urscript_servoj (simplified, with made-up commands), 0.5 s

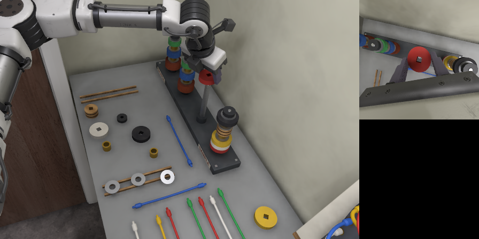R joints -44 103 85 97 -85 -76 129, 850 -65 1020, 42 -4 -91, -9 -100 1, 52. Torso joints 630. Base. Camera 250 -369 1555, 57 36 -74, 61 -79 8
servoj([-0.7620, 1.8038, 1.4921, 1.6901, -1.4816, -1.3295, 2.2567])
rq_move(135)
set_torso([0.630])
set_base([0.000, 0.000, 0.0000])

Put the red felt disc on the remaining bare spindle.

servoj([-0.7554, 1.7923, 1.5246, 1.6878, -1.4620, -1.2991, 2.2506])
rq_move(140)
set_torso([0.631])
